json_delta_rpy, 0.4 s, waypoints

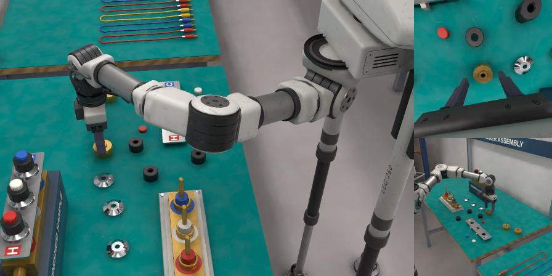R 753 -140 49, 0 0 -100, 4 100 0, 66. Base. Camera 747 893 959, -18 -72 -67, -97 25 0

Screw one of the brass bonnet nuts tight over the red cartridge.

{"arm": {"position": {"x": -1.5, "y": 0.5, "z": -30.2}, "rotation": {"roll": 0.0, "pitch": 0.0, "yaw": 0.5}}, "base": {"forward": -0.1, "left": 0.2, "turn_left": 0.0}}
